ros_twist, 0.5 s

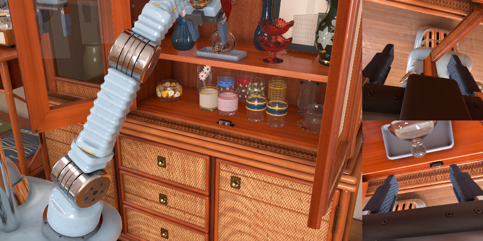R 528 -332 914, 44 0 -90, -1 -100 0, 87. L 424 202 905, 0 0 -100, 0 -100 0, 94. Camera -570 -865 1190, 79 46 -41, 50 -87 -2

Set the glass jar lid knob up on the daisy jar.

right_twist: {linear: {x: 0.090, y: 0.000, z: -0.069}, angular: {x: 0.00, y: 0.30, z: 0.02}}
right_gripper: {position: 0.056}
left_twist: {linear: {x: 0.001, y: 0.000, z: -0.001}, angular: {x: 0.00, y: 0.00, z: 0.00}}
left_gripper: {position: 0.094}
